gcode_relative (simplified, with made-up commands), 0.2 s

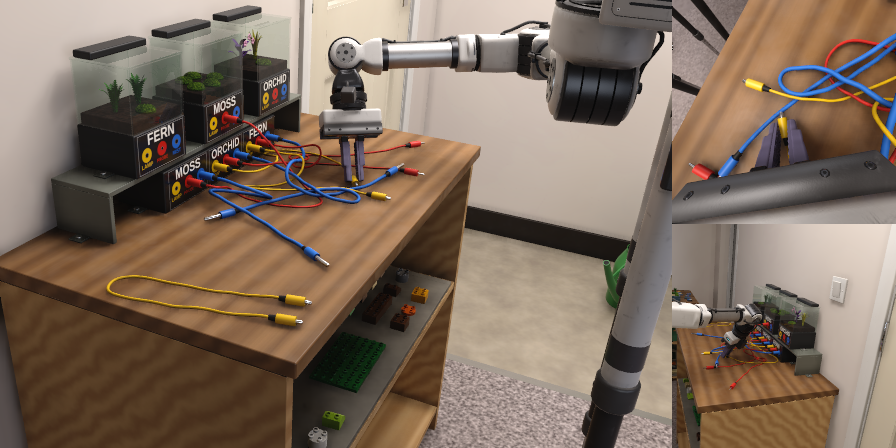R 631 -125 17, -30 40 -86, 80 59 -1, 11. Camera 166 1032 525, 35 -83 -44, -91 -42 5

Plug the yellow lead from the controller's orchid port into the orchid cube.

G91 G1 X2.6 Y-0.5 Z19.7 A0.0 B0.0 C-2.8 S0.3
